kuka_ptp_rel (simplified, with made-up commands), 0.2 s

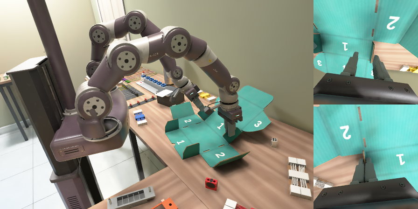R joints -6 47 25 69 0 35 -2, 554 -137 943, 7 1 -100, -13 99 0, 7. L joints -17 19 47 91 24 -8 -8, 506 68 980, 49 -9 -87, 3 100 -9, 41. Torso joints 804. Base. Camera 172 -792 1461, 12 89 -44, 97 -20 -13

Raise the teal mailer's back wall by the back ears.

R: PTP_REL {A1 0.09, A2 0.27, A3 -0.12, A4 -0.27, A5 0.08, A6 0.17, A7 -0.15}
R: GRIP(0.0)
L: PTP_REL {A1 0.30, A2 -0.34, A3 -3.45, A4 3.00, A5 -0.06, A6 2.15, A7 -3.78}
